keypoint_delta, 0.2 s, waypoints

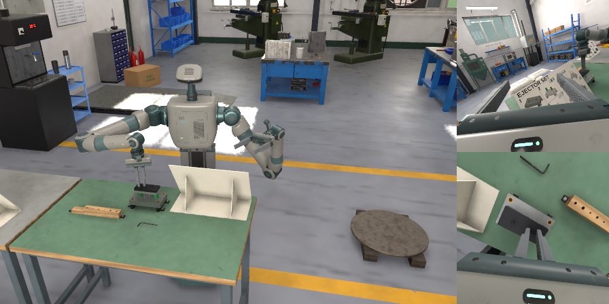R -479 1021 1708, 0 100 0, -99 0 -17, 17. L 84 818 1717, -72 7 -69, -68 13 73, 128. Base. Camera 2002, 0 44 90, 100 1 0

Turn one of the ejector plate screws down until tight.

R500500501487500515514500481 L500500500499500500499500500 B500500500
